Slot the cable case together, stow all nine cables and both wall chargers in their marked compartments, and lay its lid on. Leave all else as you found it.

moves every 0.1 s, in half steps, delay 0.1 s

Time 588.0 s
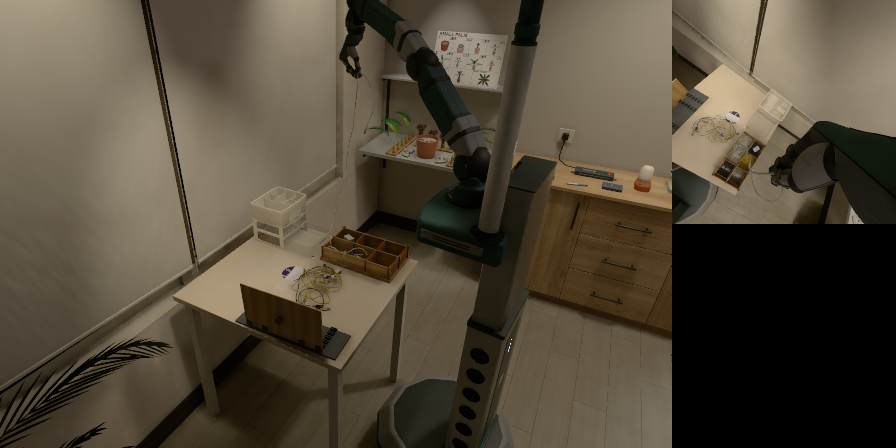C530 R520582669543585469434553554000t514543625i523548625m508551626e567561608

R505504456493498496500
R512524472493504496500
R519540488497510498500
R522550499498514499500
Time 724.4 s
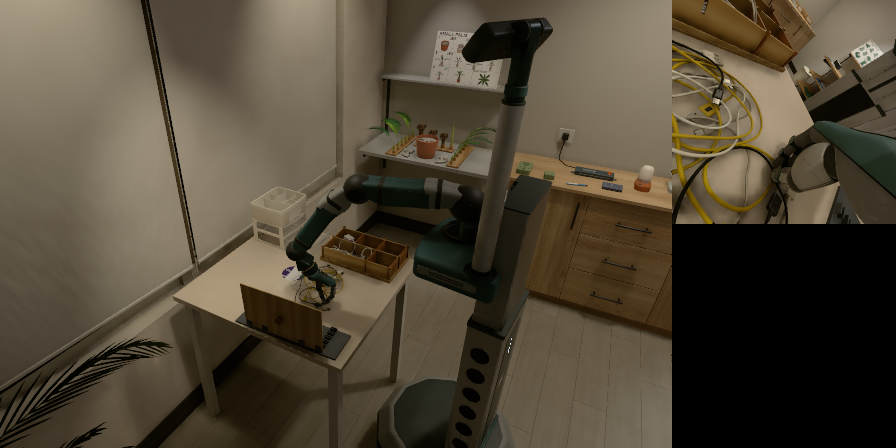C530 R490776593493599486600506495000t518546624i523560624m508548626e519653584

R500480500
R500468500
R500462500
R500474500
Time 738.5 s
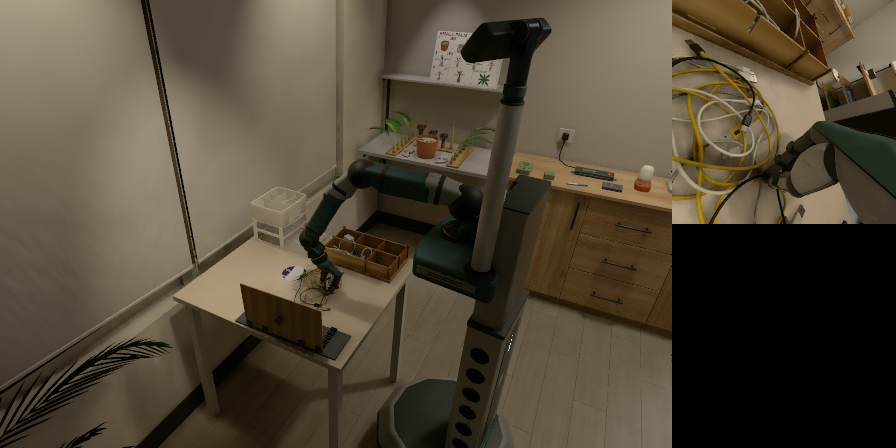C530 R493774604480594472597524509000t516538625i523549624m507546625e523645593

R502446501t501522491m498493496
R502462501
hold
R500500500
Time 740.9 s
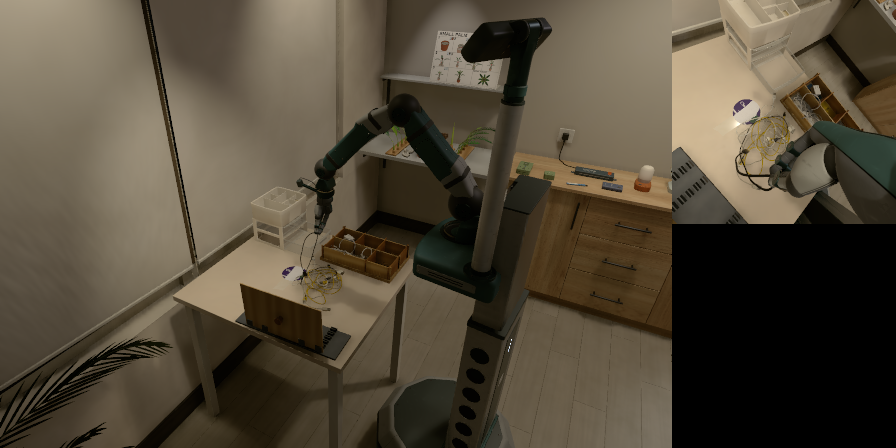C530 R485706610481580443522560577000t517539625i523549625m507545624e551591586

R489396507503396499500
R490400506504394498500
R493402505504394498500
R495402501504394498500
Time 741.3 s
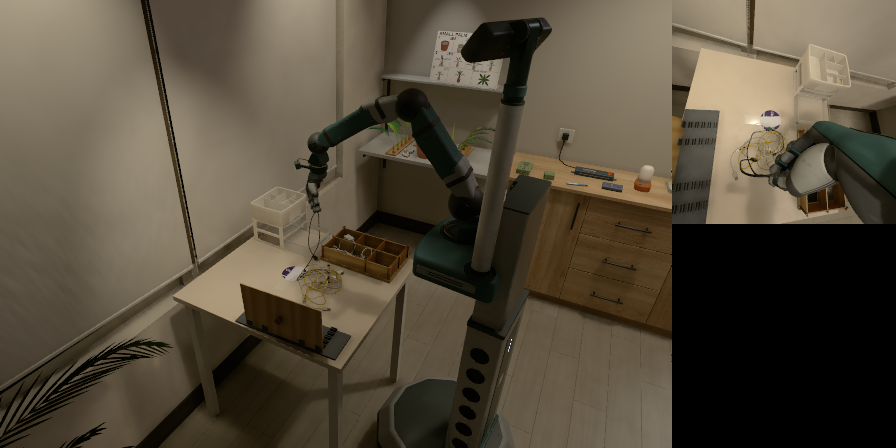C530 R484684612524582447463558573000t517540624i523550625m506542623e557586584

R497404498504394498500t500520492
R499406497504394498500
R504408498502394497500
R509410496502394497500
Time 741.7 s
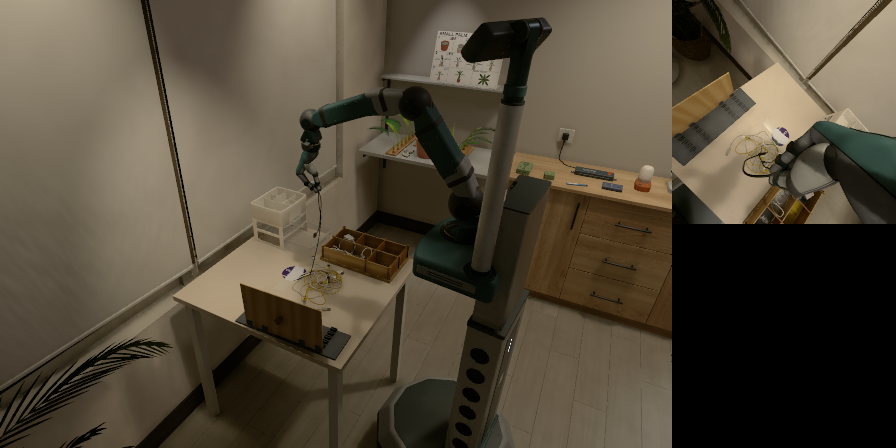C530 R485662613555582485421557522000t517541624i523550625m506542623e559584581

R512410495504394498500
R516410496504394498500
R520410498502394497500
R524412498502394497500
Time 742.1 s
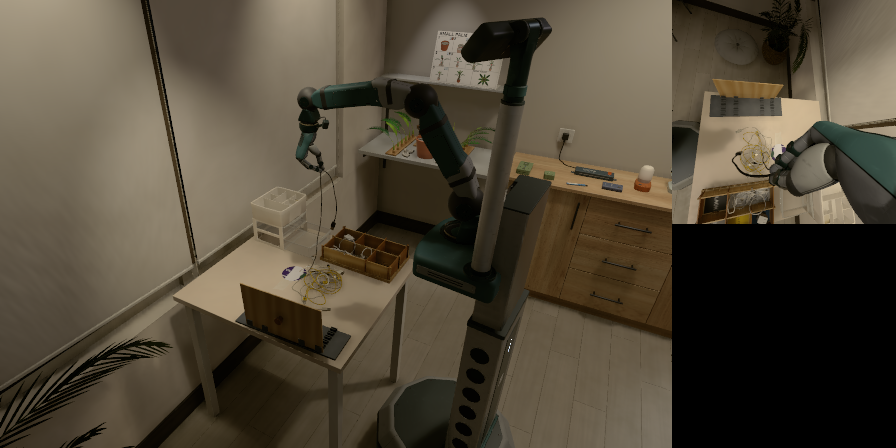C530 R488646614553582524424558471000t517541624i523550625m506542623e562582579

R526412499504396498500
R531410499504396498500
R532410500502394497500
R533410503502394497500
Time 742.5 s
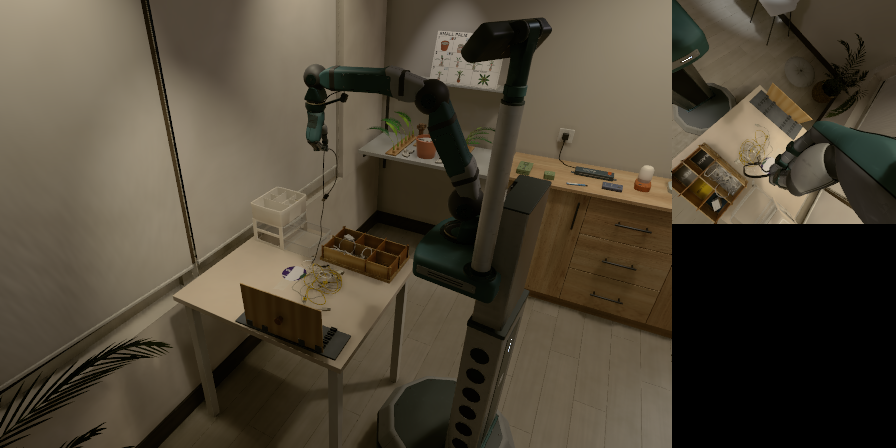C530 R492627614522580556465560428000t517541624i523550625m506542623e569578575

R533410507502396497500
R534408508504396498500
R533404510504394498500
R533402510504396498500
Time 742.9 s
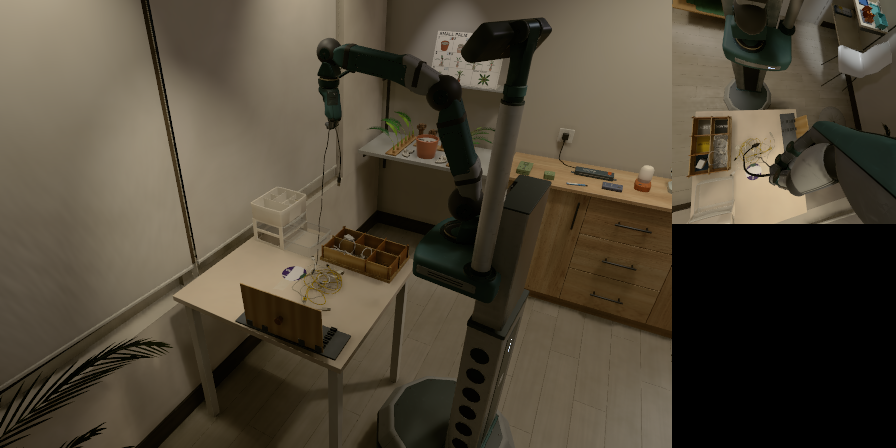C530 R497608616478578558523562425000t517542624i523550625m506542623e576575572

R530408513502402497500
R520442509501436498500
hold
R501498503
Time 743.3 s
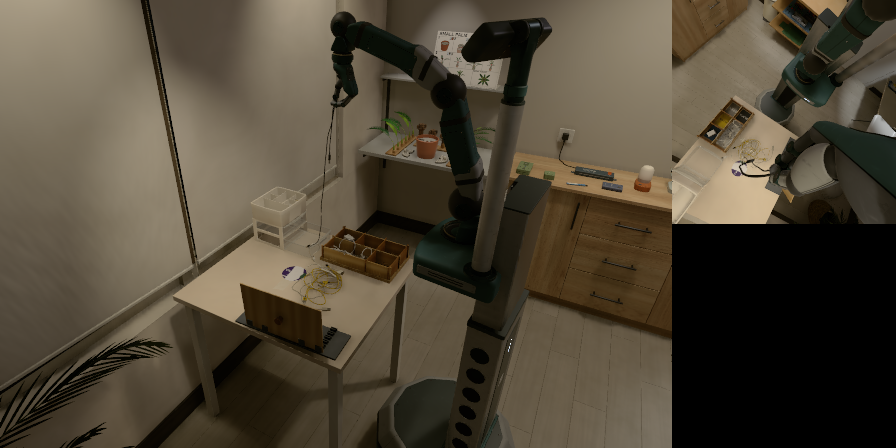C530 R501593617451578539561563451000t517542624i523550625m506542623e579574572

hold
hold
hold
R500500500500500500500
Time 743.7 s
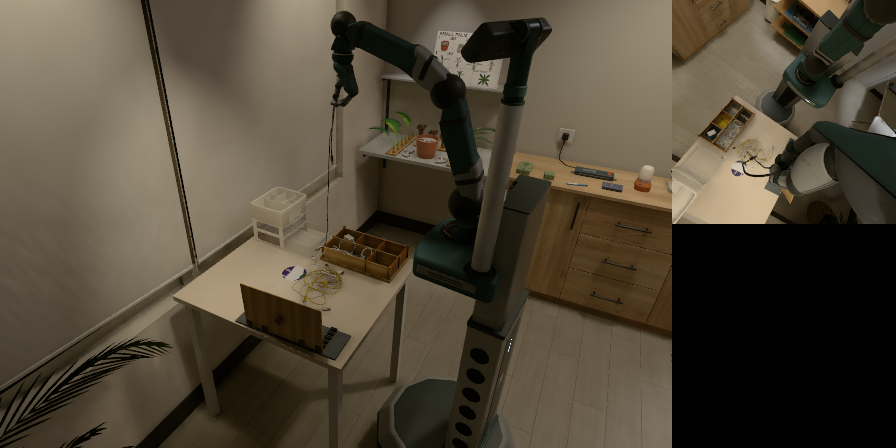C530 R501593617451578539560563451000t517542624i523550625m506542623e579574573

hold
hold
hold
hold
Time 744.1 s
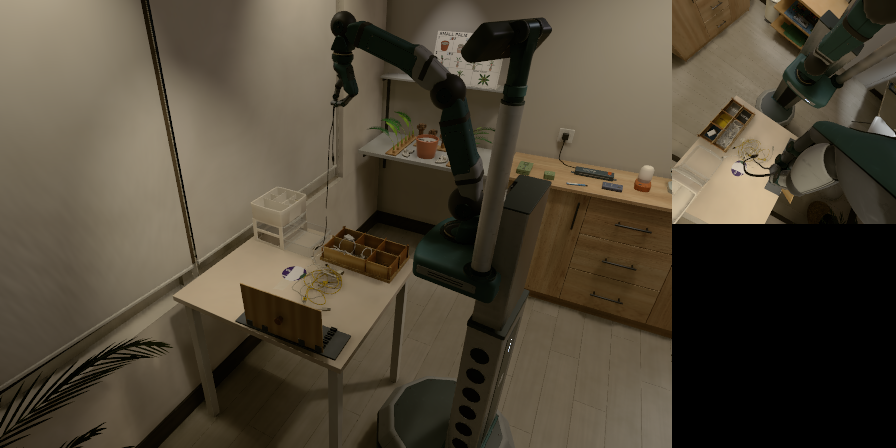C530 R501593617451578539560562451000t517542624i523550625m506542623e579574573

hold
hold
hold
hold
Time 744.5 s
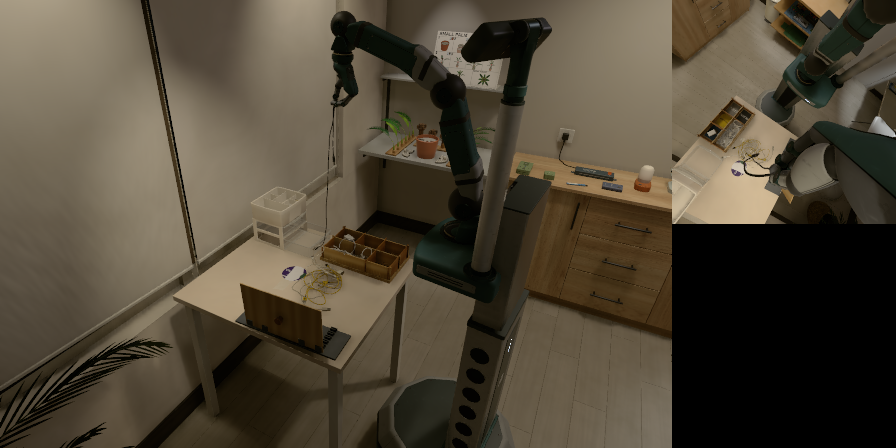C530 R501593617451578539560562451000t517542624i523550625m506542623e579574573

hold
hold
hold
hold
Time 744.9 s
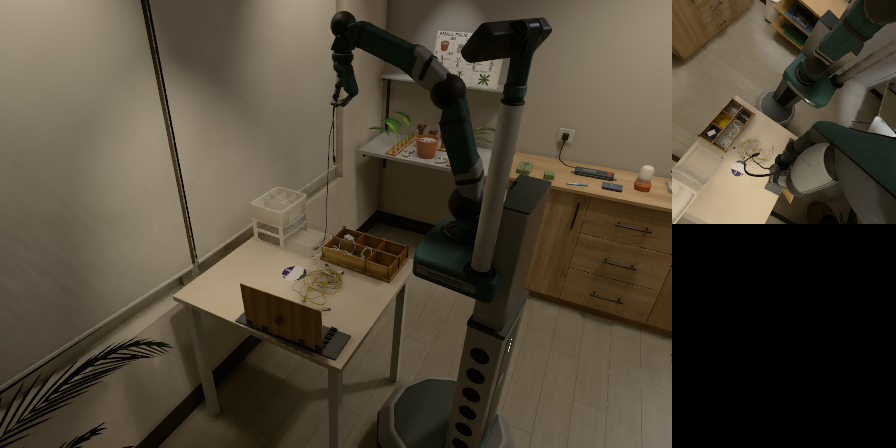C530 R501593617451578539560563451000t517542624i523550625m506542623e579574573

hold
hold
R500544500
R500588500
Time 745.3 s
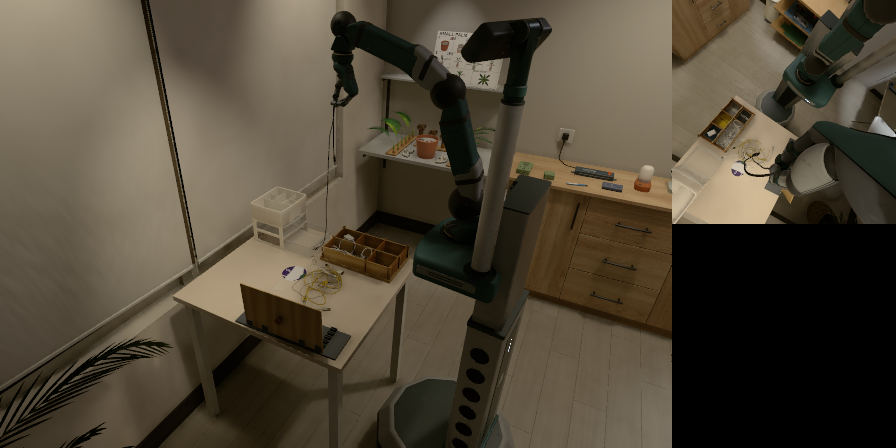C530 R501596617451578539560563451000t517542624i523550625m506542623e580573572

R500610500
R503592499
R501520498
R500440500
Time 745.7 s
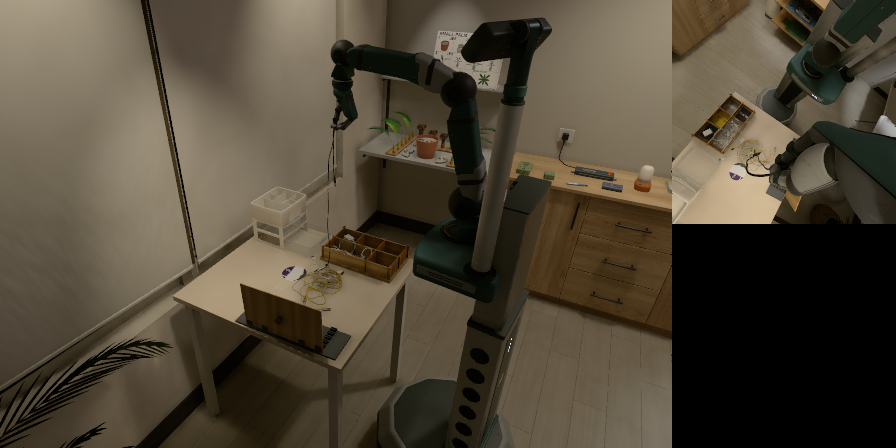C530 R501613617451578539560562451000t517542624i523550625m506542623e585572570

R500398500
R503394502502500501500
R518402501503502506500
R536410502506504513500
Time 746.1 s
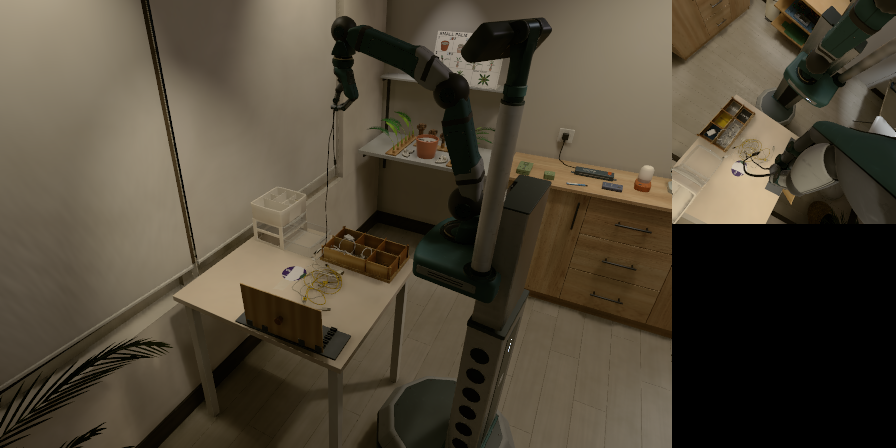C530 R501594617450577539560563451000t517542624i523550625m506542623e581573572

R547412499509506517500
R547420499509506517500
R527450502506504510500
hold
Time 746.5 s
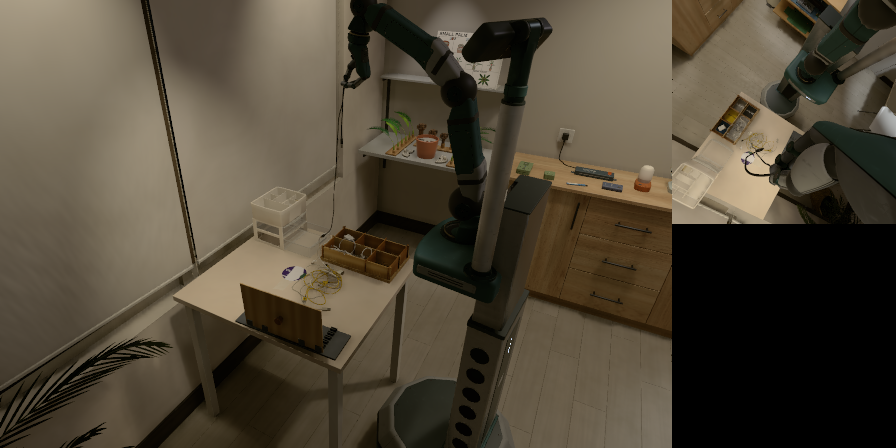C530 R510577617444569545551572452000t517542624i523550625m506542623e585572570

hold
hold
R503500499
hold
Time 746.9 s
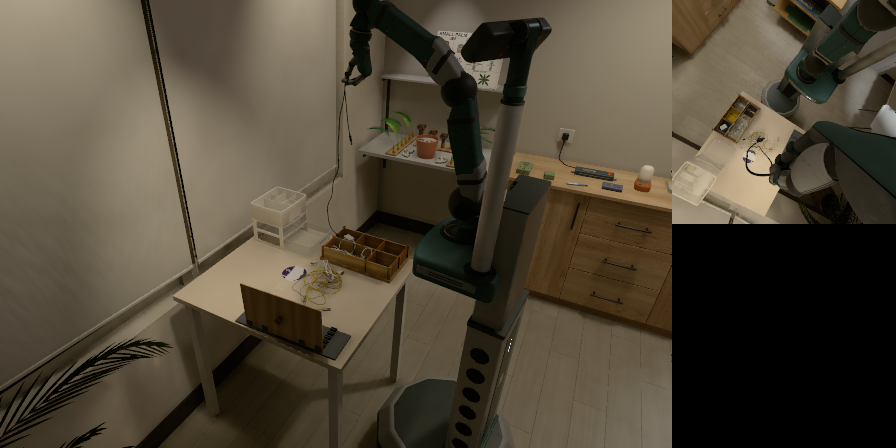C530 R510576617444569546550572453000t517542624i523550625m506542623e586572570

hold
hold
hold
hold
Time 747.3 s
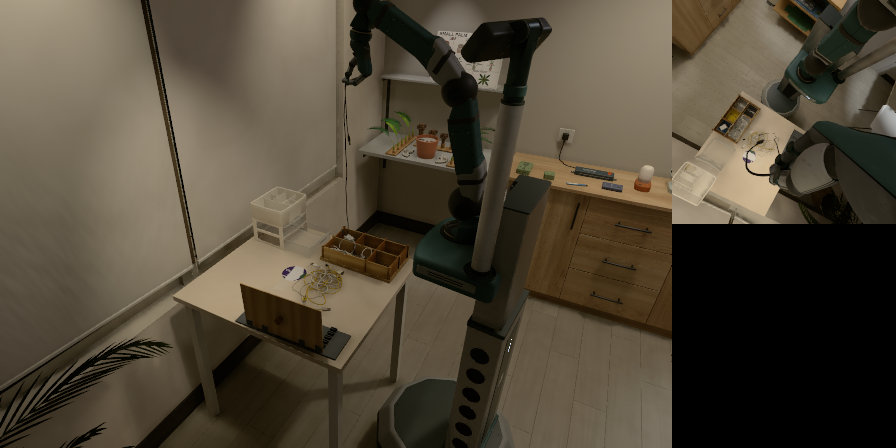C530 R510576617444569546550572453000t517542624i523550625m506542623e586572570

hold
hold
hold
hold
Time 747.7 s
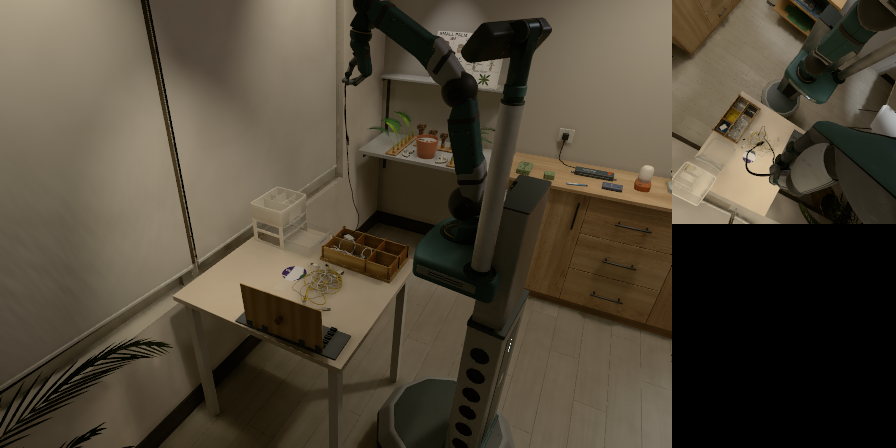C530 R510576617444569546550572453000t517542624i523550625m506542623e586572570

hold
hold
hold
hold
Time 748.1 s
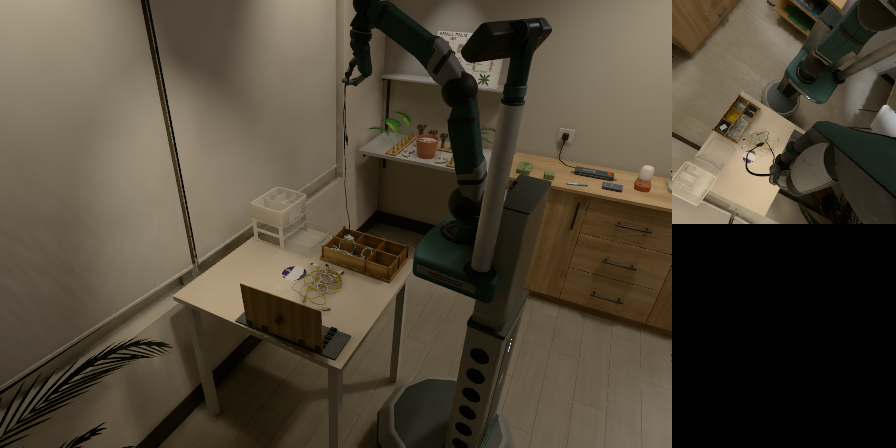C530 R510576617444569546550572453000t517542624i523550625m506542623e586572570

hold
hold
hold
hold
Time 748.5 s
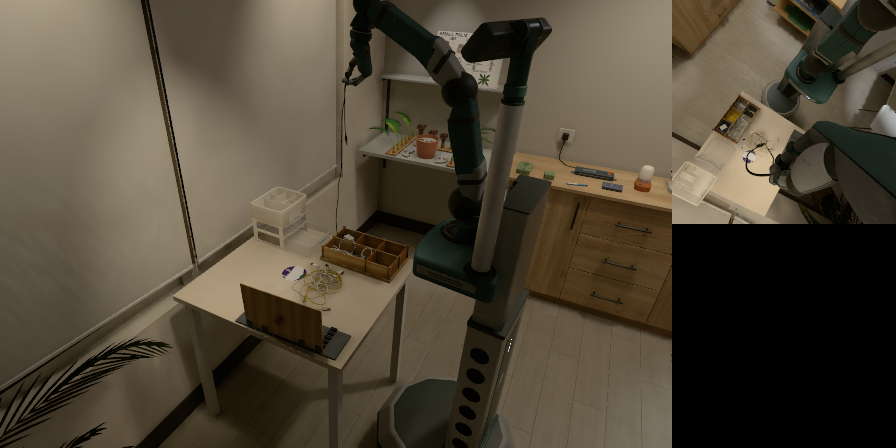C530 R510576617444569546550572453000t517542624i523550625m506542623e586572570

hold
hold
hold
hold
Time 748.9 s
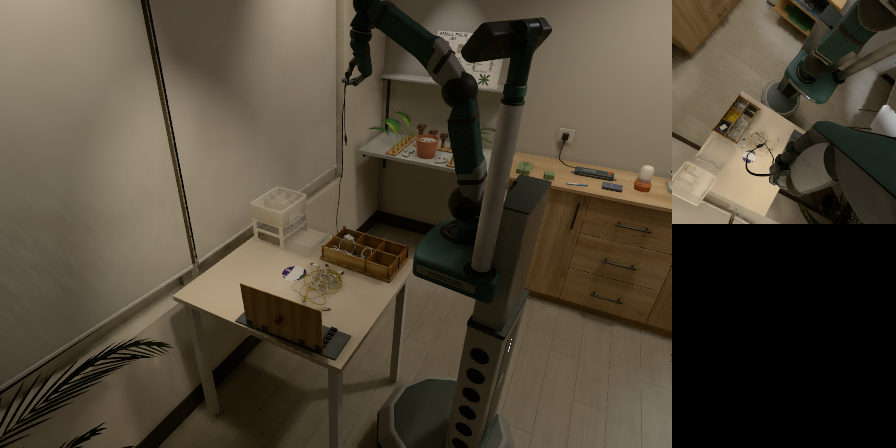C530 R510576617444569546550572453000t517542624i523550625m506542623e586572570

hold
hold
hold
hold
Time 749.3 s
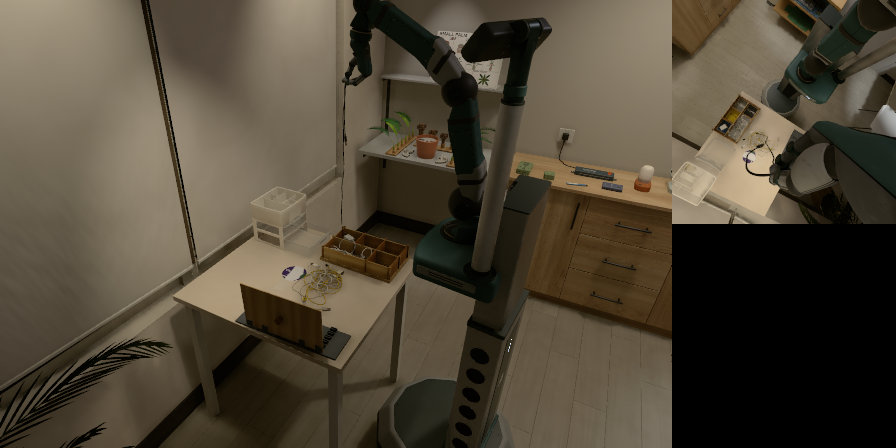C530 R510576617444569546550572453000t517542624i523550625m506542623e586572570

hold
hold
hold
hold
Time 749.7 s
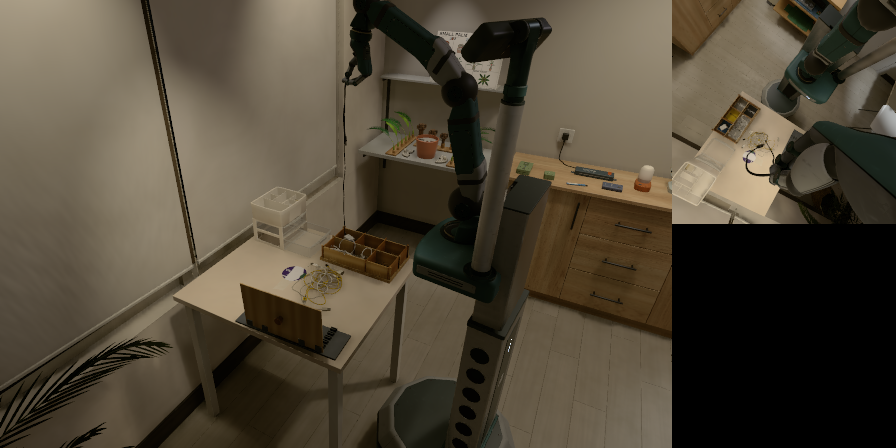C530 R510576617444569546550572453000t517542624i523550625m506542623e586572570

hold
hold
hold
hold
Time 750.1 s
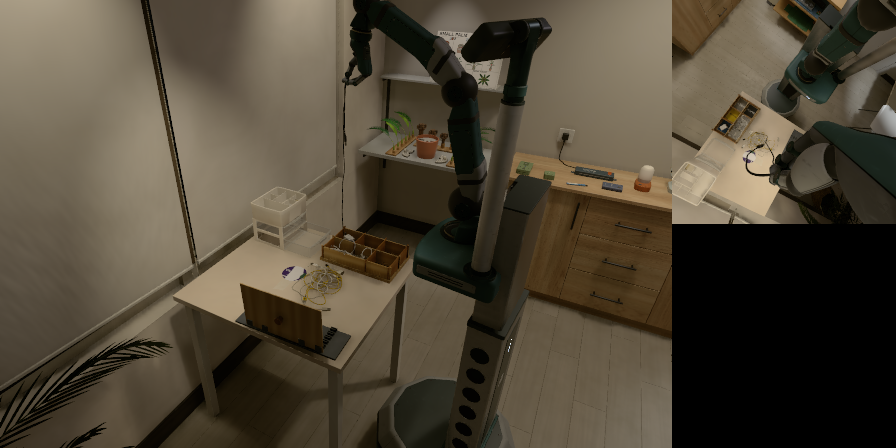C530 R510576617444569546550572453000t517542624i523550625m506542623e586572570

hold
hold
hold
hold
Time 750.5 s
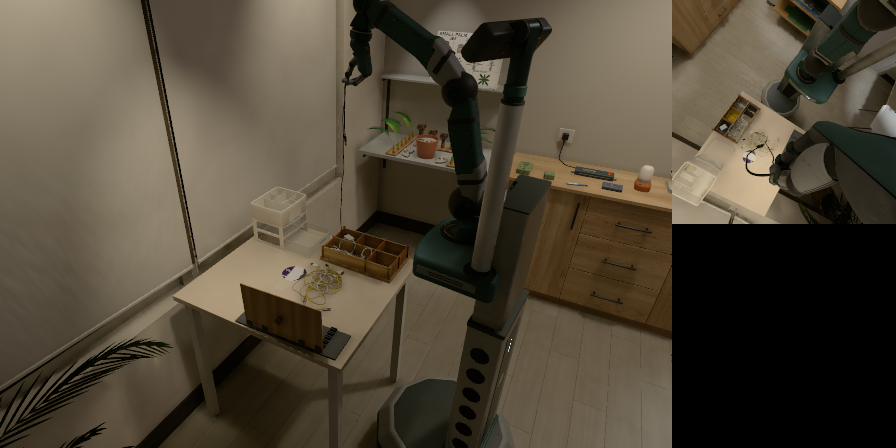C530 R510576617444569546550572453000t517542624i523550625m506542623e586572570

hold
R517506515500506500500
R535514527499512497500
R546516536498514496500
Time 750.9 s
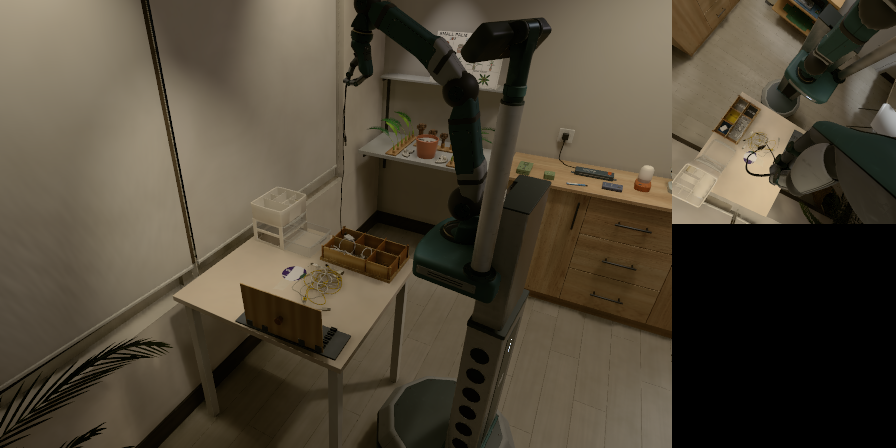C530 R512577619445569547549572451000t517542624i523550625m506542623e587572570

R548518537496516495500
R546518536496516495500
R544518535496516495500
R546516536496516495500
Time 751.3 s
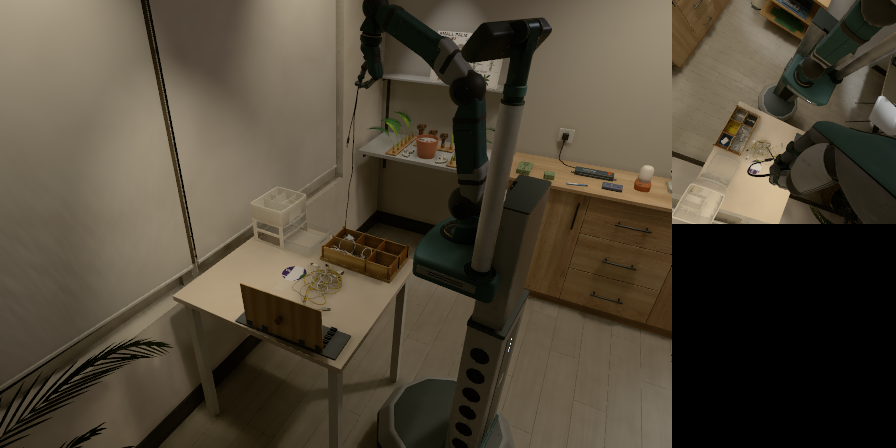C530 R523581627454572551545569444000t517542624i523550625m506542623e592571569

R545518538496516495500
R545518538496516495500
R545518538496516495500
R546518536496518495500
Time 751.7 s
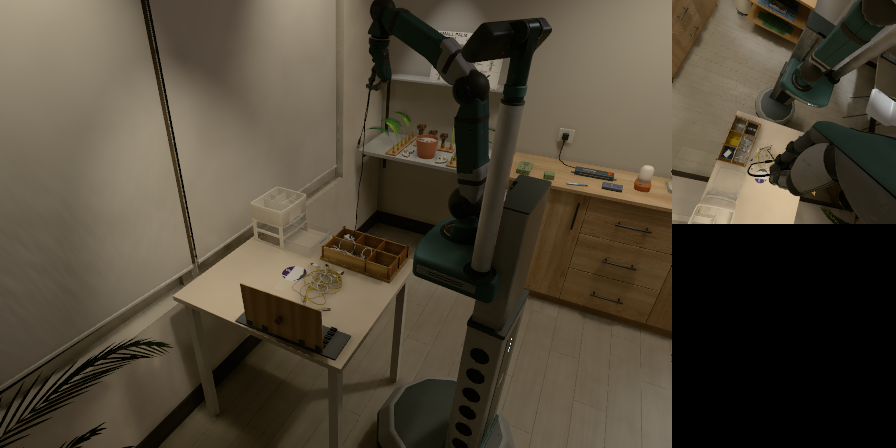C530 R531584634461575554541567438000t517542624i523550625m506542623e594571569

R546518536498518496500
R544518535498516496500
R543516534497516498500
R530512524497512498500
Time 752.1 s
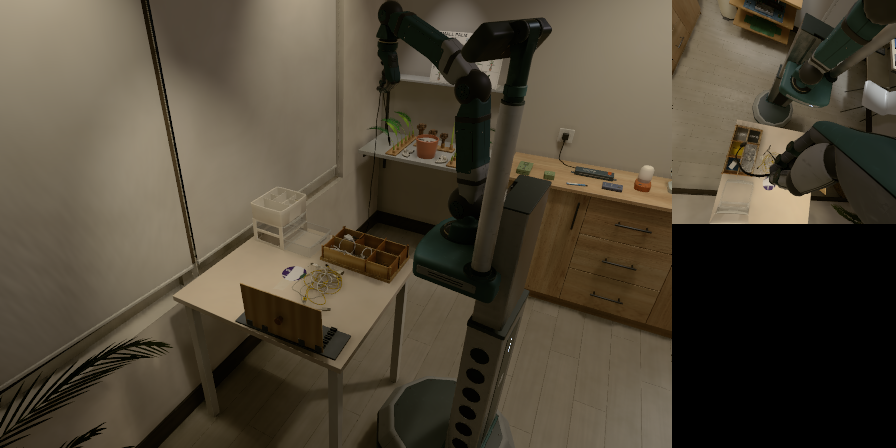C530 R542589642470577556534564431000t517542624i523550625m506542623e595571569

R516506512
R505502503498502499500
hold
hold
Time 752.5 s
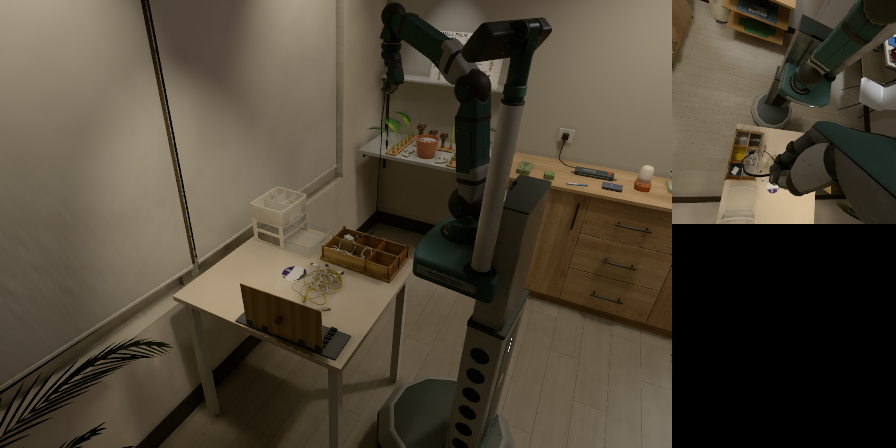C530 R544590643473578556533563429000t517542624i523550625m506542623e595571570

hold
hold
hold
hold
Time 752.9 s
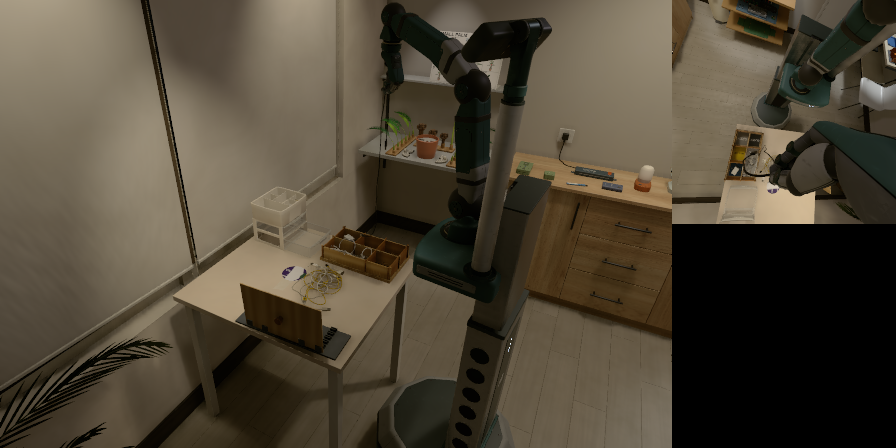C530 R544590643473578556533563429000t517542624i523550625m506542623e595571570

hold
hold
hold
hold
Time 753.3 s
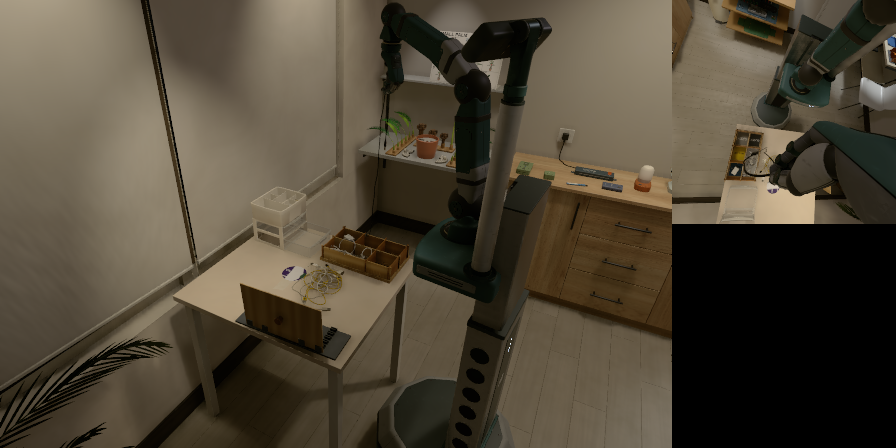C530 R544590643473578556533563429000t517542624i523550625m506542623e595571570

hold
hold
hold
hold
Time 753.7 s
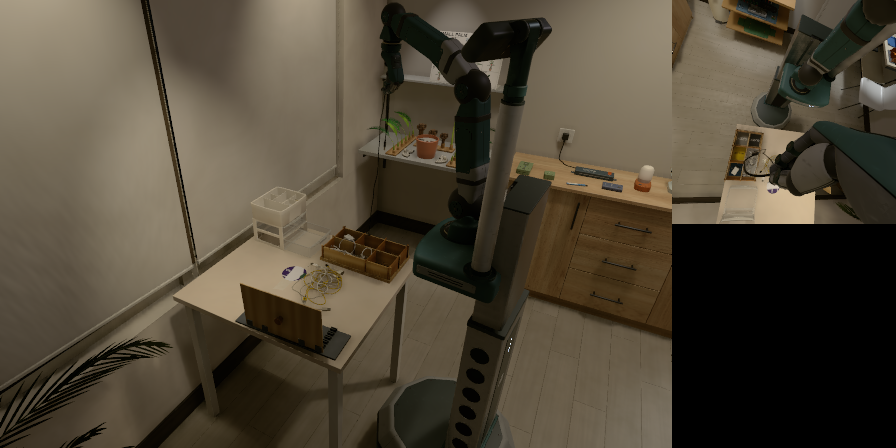C530 R544590643473578556533563429000t517542624i523550625m506542623e595571570

hold
hold
hold
hold
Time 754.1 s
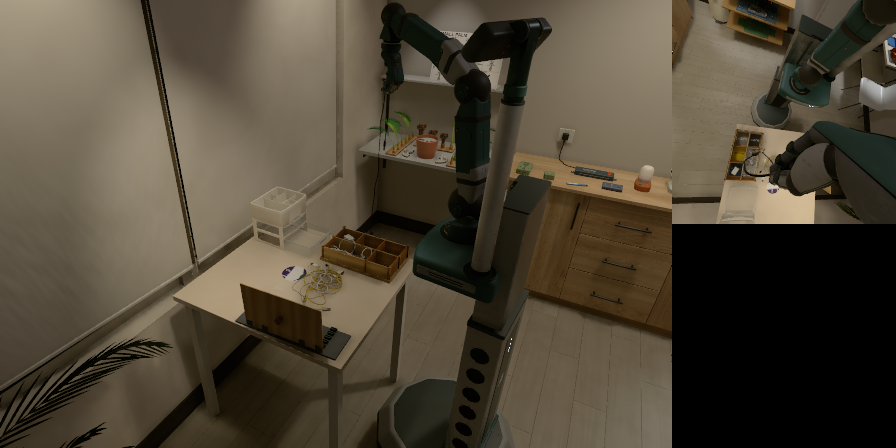C530 R544590643473578556533563429000t517542624i523550625m506542623e595571570

hold
hold
hold
hold
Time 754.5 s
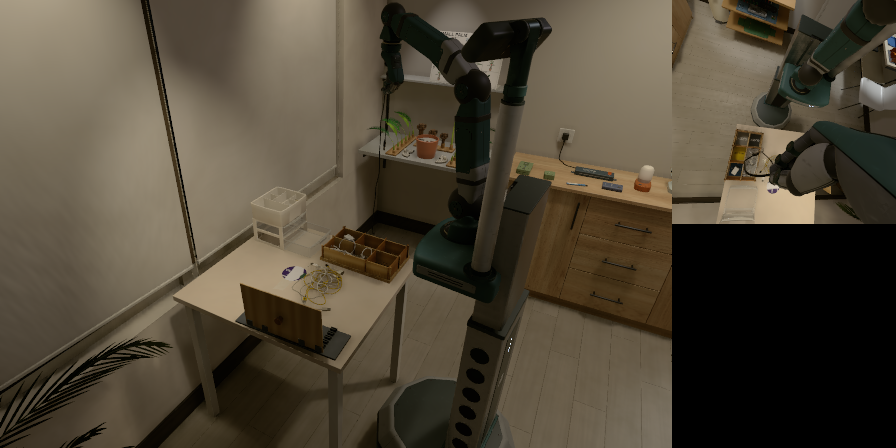C530 R544590643473578556533563429000t517542624i523550625m506542623e595571570

hold
hold
hold
hold
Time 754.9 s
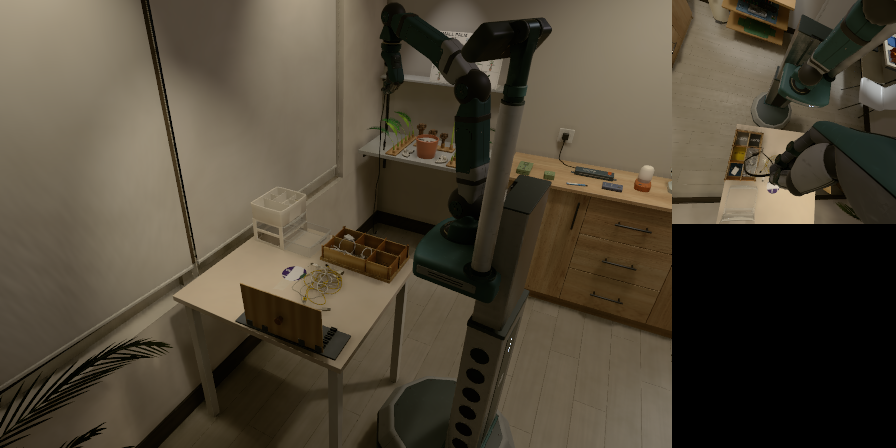C530 R544590643473578556533563429000t517542624i523550625m506542623e595571570

hold
hold
hold
hold
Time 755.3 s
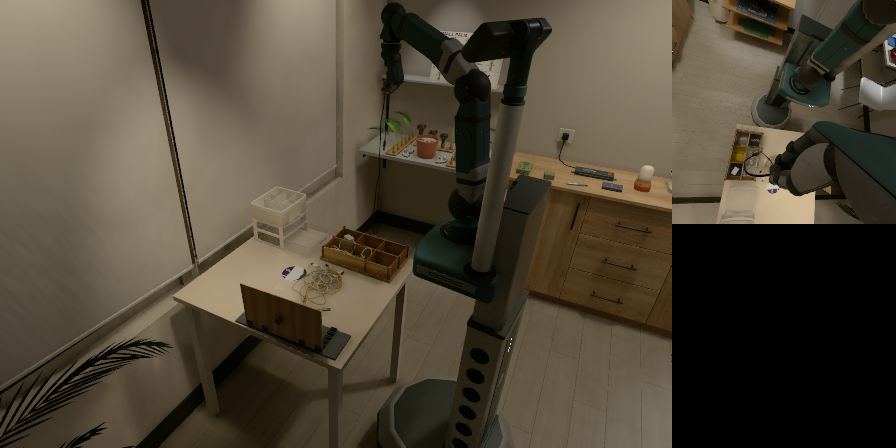C530 R544590643473578556533563429000t517542624i523550625m506542623e595571570

hold
hold
hold
hold
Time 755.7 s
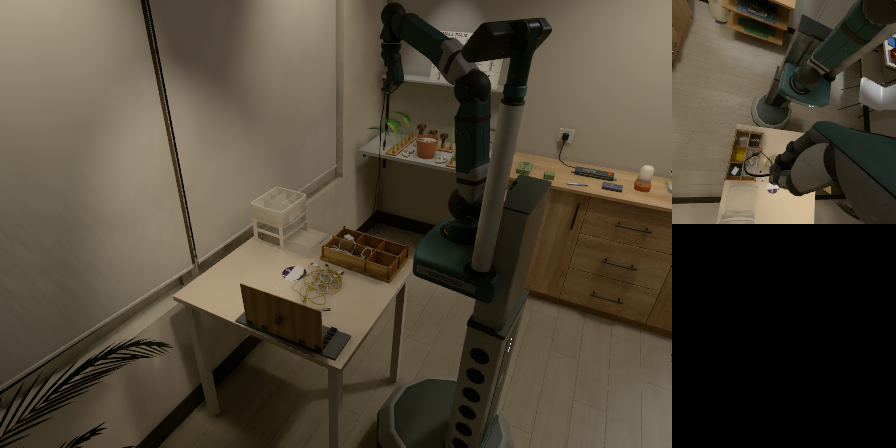C530 R544590643473578556533563429000t517542624i523550625m506542623e595571570

hold
hold
hold
hold
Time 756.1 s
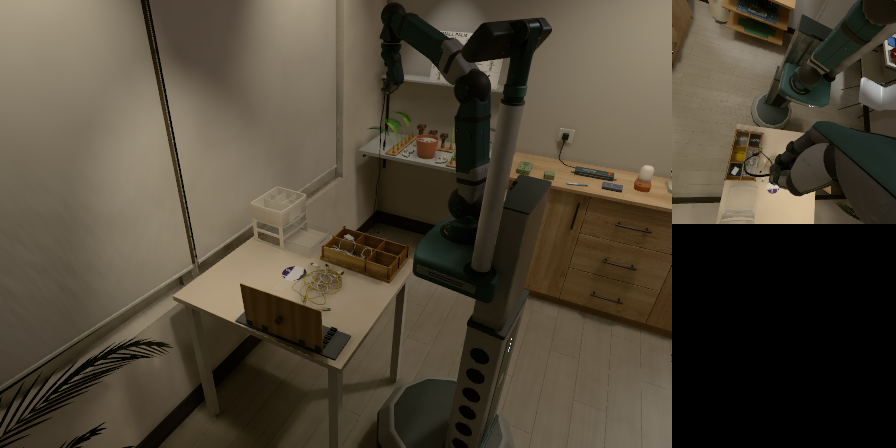C530 R544590643473578556533563429000t517542624i523550625m506542623e595571570

hold
hold
hold
hold
